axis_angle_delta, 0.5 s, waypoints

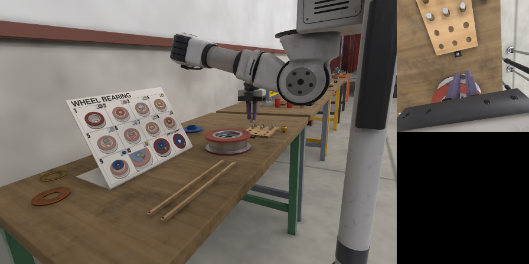R 519 -369 109, 1 -2 -100, -100 0 -1, 13. Base. Camera 127 597 324, 56 -79 -25, -82 -56 -7

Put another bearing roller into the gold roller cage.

position: 3.9 13.2 -0.4; rotation: 0.97 0.22 0.04 0.3; gripper: 1.0
base: 0.0 0.0 0.0
